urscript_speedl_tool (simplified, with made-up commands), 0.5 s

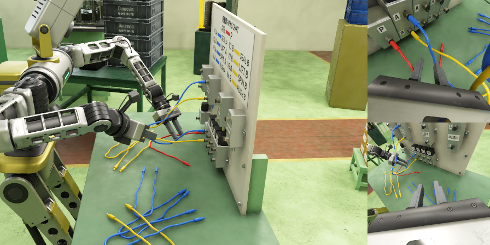R -87 471 1006, 53 51 67, 79 0 -62, 26. L -2 679 1449, 50 70 -51, -72 1 -69, 26. Base. Camera 758, 1 39 92, 100 -3 0

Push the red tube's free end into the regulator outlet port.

right: speedl(in_tool([0.000, 0.000, 0.000, 0.00, 0.00, 0.00]), a=5)
right: rq_move(195)
left: speedl(in_tool([0.010, -0.023, 0.083, -0.03, 0.02, 0.00]), a=5)
left: rq_move(194)
set_base([0.000, 0.000, 0.000])
